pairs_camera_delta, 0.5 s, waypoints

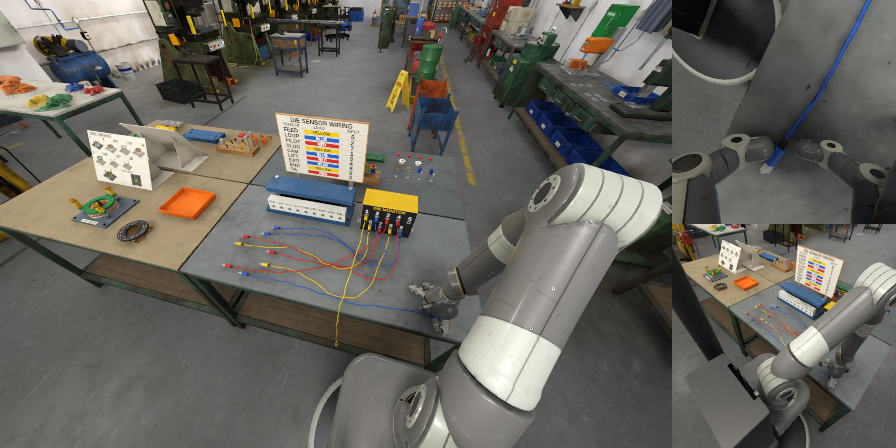R 368 354 863, 0 68 74, -22 -72 66, 21, tips 0 -23 158, 30 124 157, 0 21 160, -30 125 157. Base. Camera 889, 0 -67 -74

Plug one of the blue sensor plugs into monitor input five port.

position x=+0 y=+7 z=+7 rotation rx=+0.2 ry=+0.1 rz=-0.1 grip=-2 thumb thumb_x=+0 thumb_y=+2 thumb_z=+0 index index_x=+0 index_y=+0 index_z=+0 middle middle_x=+0 middle_y=-2 middle_z=+0 ring ring_x=+0 ring_y=+0 ring_z=+0 | base forward=+0 left=+0 turn_left=+0.0
